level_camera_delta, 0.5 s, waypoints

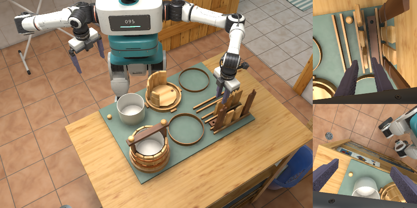R -339 1002 973, 0 100 0, 71 0 70, 128. L 290 1125 840, 0 100 0, 51 0 -86, 33. Base. Camera 1282, -2 81 58, 100 2 0

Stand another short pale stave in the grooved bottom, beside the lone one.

R500500500 L499560500500500500500 B500500500
